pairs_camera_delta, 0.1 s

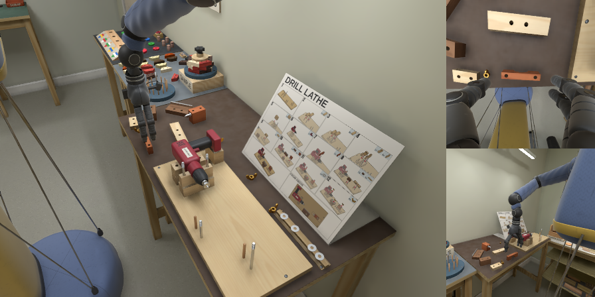R -289 -85 1146, -1 78 63, 40 58 -71, 119, tips 0 -72 177, 15 70 179, -15 70 178. Base. Camera 749, 0 -78 -63

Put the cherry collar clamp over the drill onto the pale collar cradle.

position x=+0 y=+18 z=+14 rotation rx=+0.4 ry=+0.0 rz=+0.0 grip=+1 thumb thumb_x=+0 thumb_y=+0 thumb_z=+0 index index_x=+0 index_y=+0 index_z=+0 middle middle_x=+0 middle_y=+0 middle_z=+0 | base forward=+0 left=+0 turn_left=+0.0
